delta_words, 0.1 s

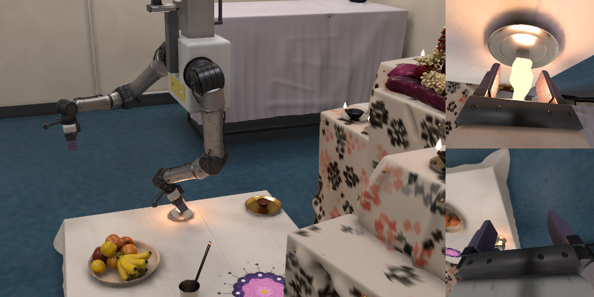R -692 876 2104, 0 100 0, -36 0 93, 94. L -182 1150 2022, 49 86 12, -26 1 97, 66. Base. Camera 1199, 0 39 92, 100 -1 0

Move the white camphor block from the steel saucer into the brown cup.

R left 1 up 1 tipaway 0 L left 1 down 16 away 1 tipaway 0 close 28 B500500500
